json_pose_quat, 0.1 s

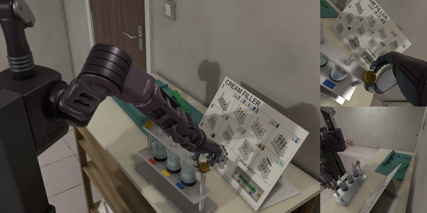R 184 -505 198, 0 0 -100, 89 -46 0, 33, tips 12 17 104, 20 63 105, 5 63 105, -9 34 55, -18 33 48. Base. Camera -552 -745 862, 76 39 -52, 46 -89 -1
{"arm": {"position": [0.184, -0.505, 0.198], "rotation": [0.001, -0.855, -0.518, 0.000], "gripper": 0.033, "thumb": [0.012, 0.017, 0.104], "index": [0.020, 0.063, 0.105], "middle": [0.005, 0.063, 0.105], "ring": [-0.009, 0.034, 0.055], "little": [-0.018, 0.033, 0.048]}, "base": [0.000, 0.000, 0.000]}

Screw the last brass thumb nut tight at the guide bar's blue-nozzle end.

{"arm": {"position": [0.181, -0.506, 0.197], "rotation": [0.001, -0.744, -0.669, -0.001], "index": [0.021, 0.063, 0.105]}}
